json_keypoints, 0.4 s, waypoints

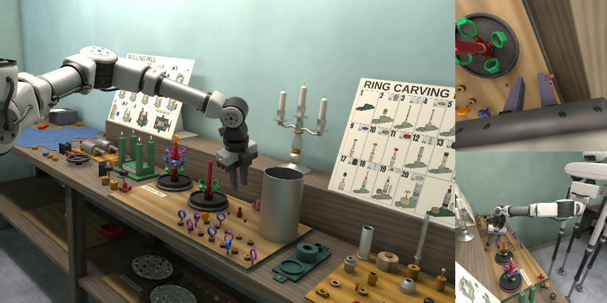R 828 -163 87, 29 4 -95, 92 -28 27, 24. Camera -34 -705 461, 80 54 -27, 58 -81 7
{"arm": {"points": [793.0, -167.6, 201.8, 808.3, -156.5, 81.3, 848.4, -168.9, 93.2]}}

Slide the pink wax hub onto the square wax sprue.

{"arm": {"points": [791.5, -170.2, 199.0, 817.8, -153.7, 81.0, 846.2, -185.2, 91.0]}}
